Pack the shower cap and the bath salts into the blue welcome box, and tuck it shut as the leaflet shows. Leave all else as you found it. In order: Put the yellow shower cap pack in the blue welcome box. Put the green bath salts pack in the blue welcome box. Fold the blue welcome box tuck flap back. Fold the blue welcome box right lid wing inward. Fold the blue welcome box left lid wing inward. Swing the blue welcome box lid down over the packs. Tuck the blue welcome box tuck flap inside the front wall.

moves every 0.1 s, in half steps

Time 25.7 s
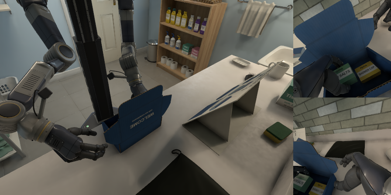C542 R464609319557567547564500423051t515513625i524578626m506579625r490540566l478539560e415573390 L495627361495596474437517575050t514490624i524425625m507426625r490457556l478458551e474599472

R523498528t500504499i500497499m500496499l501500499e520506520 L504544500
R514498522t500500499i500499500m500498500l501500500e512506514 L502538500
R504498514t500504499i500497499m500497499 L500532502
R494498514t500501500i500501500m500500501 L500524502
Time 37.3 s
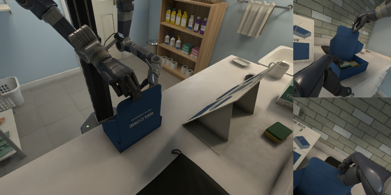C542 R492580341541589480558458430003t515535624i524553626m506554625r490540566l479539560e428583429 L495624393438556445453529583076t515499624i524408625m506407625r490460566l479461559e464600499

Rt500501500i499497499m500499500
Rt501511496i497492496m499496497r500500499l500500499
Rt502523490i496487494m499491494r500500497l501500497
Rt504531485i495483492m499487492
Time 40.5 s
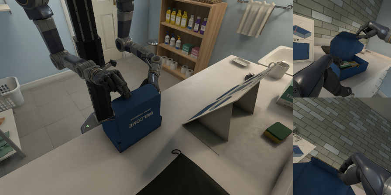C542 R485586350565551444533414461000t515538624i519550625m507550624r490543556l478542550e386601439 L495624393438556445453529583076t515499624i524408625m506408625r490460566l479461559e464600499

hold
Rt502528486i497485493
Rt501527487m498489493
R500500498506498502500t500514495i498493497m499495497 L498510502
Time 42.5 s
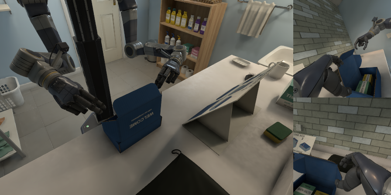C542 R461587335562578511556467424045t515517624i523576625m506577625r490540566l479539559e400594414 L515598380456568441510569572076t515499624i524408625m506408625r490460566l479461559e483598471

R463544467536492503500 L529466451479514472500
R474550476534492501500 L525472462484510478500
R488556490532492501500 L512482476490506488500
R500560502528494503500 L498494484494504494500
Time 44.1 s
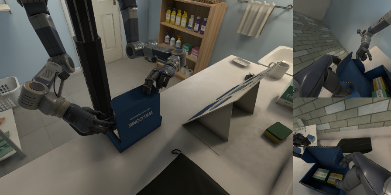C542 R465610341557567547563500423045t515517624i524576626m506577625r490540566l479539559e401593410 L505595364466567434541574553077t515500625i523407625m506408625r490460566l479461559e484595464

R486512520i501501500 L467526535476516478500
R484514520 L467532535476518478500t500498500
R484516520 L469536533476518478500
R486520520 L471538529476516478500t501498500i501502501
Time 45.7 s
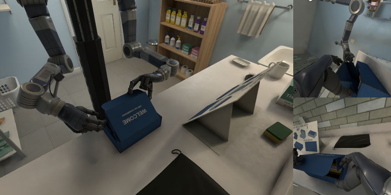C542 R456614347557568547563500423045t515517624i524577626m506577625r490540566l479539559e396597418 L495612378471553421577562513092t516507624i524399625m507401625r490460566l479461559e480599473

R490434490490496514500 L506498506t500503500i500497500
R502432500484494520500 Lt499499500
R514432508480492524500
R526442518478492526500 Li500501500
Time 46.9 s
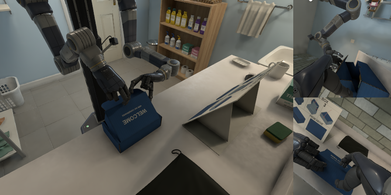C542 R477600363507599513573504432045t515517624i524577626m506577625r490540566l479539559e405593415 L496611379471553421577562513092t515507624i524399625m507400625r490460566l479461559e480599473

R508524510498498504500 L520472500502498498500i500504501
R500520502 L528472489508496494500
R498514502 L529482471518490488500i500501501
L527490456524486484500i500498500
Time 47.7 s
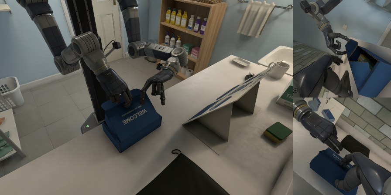C542 R477604363506599513574504432046t515516624i524577626m506577625r490540566l479539559e404594416 L509607365493576436582541540092t515507624i524400625m507400625r490460566l479461559e488594462

L519506448526482482500
L509516444526484482500
L497528442526484482500
Rm500499500 L485538440526484482500
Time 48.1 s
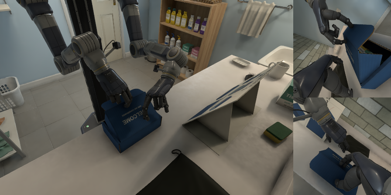C542 R477604363506599513574504432046t515517624i524577626m506577626r490540566l479539559e404594416 L512612353511588453580521557092t515507624i524400625m507400625r490460566l479461559e491588452

L475546440524484482500
L471548449520486486500
Rt500502500 L473544468516490490500
R498502502498500498500 L478536488510494494500
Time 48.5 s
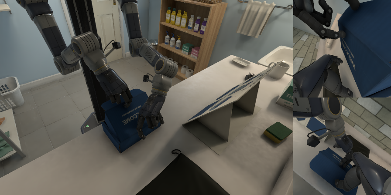C542 R477604363507599513574504432045t515517625i524577626m506577626r490540566l479539559e404594416 L508623342524593471574501567092t515507624i524400625m507400625r490460566l479461559e490583444

R496504502494500494500 L482528504504498496500
R496506504488500488500 L486522512
R496510504482500480500 L490516512
R498514500478500476500 L494508508
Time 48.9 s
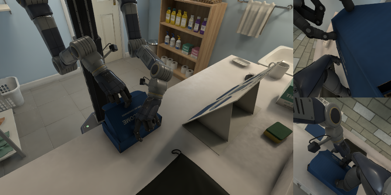C542 R477605363515599505574492433045t515517625i524577626m506576626r490540566l479539559e399597421 L505627344526593472574500568092t515507624i524400625m507400625r490460566l479461559e489584445

R500516496478500476500 L496504504
R504518492484500482500
R508522488490500490500
R512522484m500501500 Li502500500
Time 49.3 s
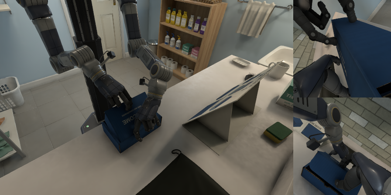C542 R479609361528596493572475435046t515516625i524577626m506576626r490540566l479539559e392599427 L505628344525593472574500568092t515507624i522400625m507400625r490460566l479461559e488584445

R512522484502500502500
R508524490500500498500t499503499
R500526496492500492500t499504499
R494528504486500484500 Li502499500
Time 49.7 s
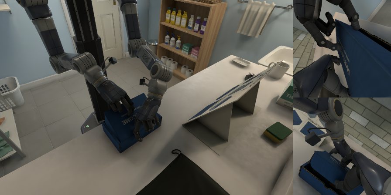C542 R480614359529595492571473435048t515514624i524577626m506577626r490540566l479539559e391600428 L505628344525593472574500568092t515507624i523400625m507400625r490460566l479461559e488584445

R490528510480500480500t499505500
R490522510484502482500t499506500m500499500
Li502500500
R498504500498500498500
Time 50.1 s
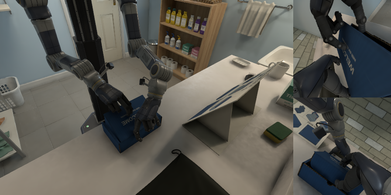C542 R479617361540590483567459438048t515516624i524578626m506579626r490540566l479539559e384601434 L505628344525593472573500568092t515507624i523399625m507400625r490460566l479461559e488584445

Rt499506500i499499500m500497499
Li503500500
R500502500506500506500i500499500m500497499
R500502500516500516500m500496499
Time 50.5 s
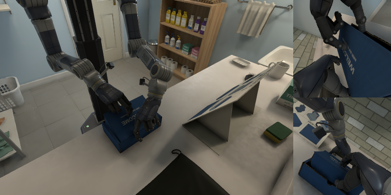C542 R479617361536592486569463438048t515516625i524578626m506579625r490540566l479539559e384601434 L505628344525593472573500568092t515507624i524400625m507400625r490460566l479461559e488584445

R500502500522500524500
R498508502526500526500t500507499i500499499
R498510502525500528500m499494500
R498512500525500528500t500508499
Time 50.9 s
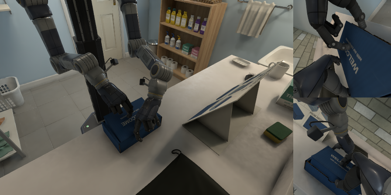C542 R479618361518598501574487433047t515516625i524576625m507580625r490540566l479539559e393599426 L505628344525593472573501568092t515507624i524399625m507400625r490460566l479461559e488584445

R500516500525500528500m499493500
R498524500527502528500t500506499i500499500m500497500e553478463 Li501501499
R498520500522502520500t501508499i500497500m500497499r500500497l500501498
R498508502510500510500t500496501i500500501m500502501r500499500l501500500
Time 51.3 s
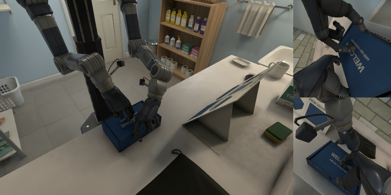C542 R478621361503599517573510433037t515523624i524575625m506575624r490540565l478539558e402595419 L505628344525593472574500568091t515507624i525401625m507400625r490460566l479461559e488584445

Rt500495501r500500501l500500501 Li500499500
hold
Rt500499500 Lt500499500
R498490502t500491500i500508500m500510502 L502482498t500504499i500498501m500496500
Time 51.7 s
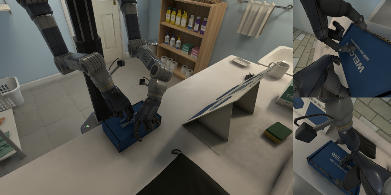C542 R478621362502599517573510433044t515518625i524577626m506576625r490540566l478539560e403595419 L505628344525593472574500568091t515506624i524400625m507400625r490460566l479461559e488585446

R496464500502500498500t500483500i500516500m500521501 L510458492500498500500
R486446492498500490500t500480499i500519499m500524499 L516446500496494504500i499497500
R472450480494502482500m500513499 L518450520490490510500
R459462469494502474500m500503499 L519458544486486516500
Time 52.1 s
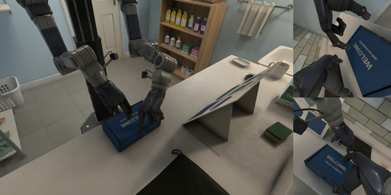C542 R474612358511598515573502432085t515498624i524596625m506599625r490540566l478539560e402595418 L508617346522592469570507571096t515510623i524397625m507396625r490460566l479461559e489585446

R451468461493502468500t500498500i500502500m500498500 L521462562484482518500
R447472457493504464500m500498500 L523466570482478520500
R445474457491504464500 L521468570480478522500
R445474457491504464500 L523468570480478524500
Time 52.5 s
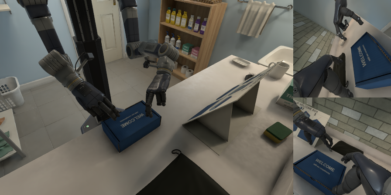C542 R464605349537593508569478431086t515497624i524597625m506597625r490540566l478539560e394598422 L513610360514590458555528579096t515510623i524396625m507396625r490460566l479461559e485594460

R445474457493502464500 L523468570480478524500
R447474457493502464500 L523468570482476522500
R447476457491504464500 L521468570482476522500
R457482465493504472500 L521468570480478522500
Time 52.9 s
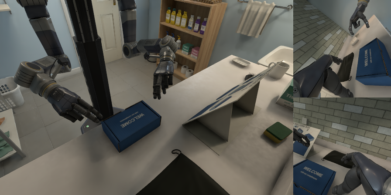C542 R453600338560580502559457432085t515497624i524597625m506597625r490540566l478539560e390599424 L518602375508584447534548581096t515510623i524396625m507396625r490460566l479461559e479599474

R474488482496502484500 L521468570480478522500
R490494494498500492500 L517476552486484516500
L508490524
hold
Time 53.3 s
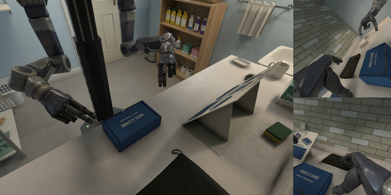C542 R451598337565576501556453432085t515497624i524597625m506597625r490540566l478539560e390599423 L520598384505580440522557579096t515510623i524396625m507396625r490460566l479461559e474601482

L498500500500500500500
L498500500
hold
hold
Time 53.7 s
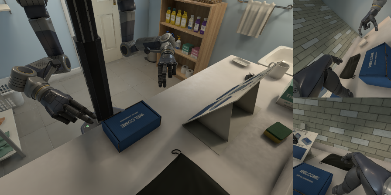C542 R451598337564576501556453432085t515497624i524597625m506597625r490540566l478539560e390599423 L520598384505580440522558579096t515510623i524396625m507396625r490460566l479461559e474601482

hold
R498498504 L498500502
hold
hold
L498498502
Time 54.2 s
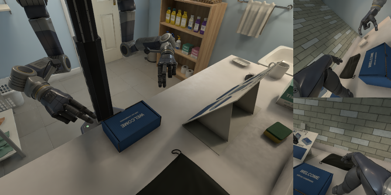C542 R451598337564576501556453432085t515497624i524597625m506597625r490540566l478539560e390599424 L520598384505580440522557579096t515510623i524396625m507396625r490460566l479461559e474601482

hold
hold
hold
hold
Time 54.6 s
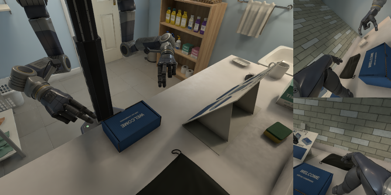C542 R451598337564576501556453432085t515497624i524597625m506597625r490540566l478539560e390599424 L520598384505580440522557579096t515510623i524396625m507396625r490460566l479461559e474601482

hold
hold
hold
hold
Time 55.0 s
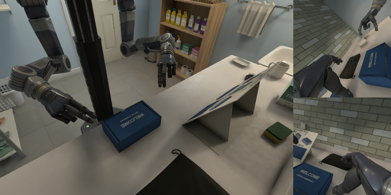C542 R451598337564576501556453432085t515497624i524597625m506597625r490540566l478539560e390599424 L520598384505580440522557579096t515510623i524396625m507396625r490460566l479461559e474601482

done
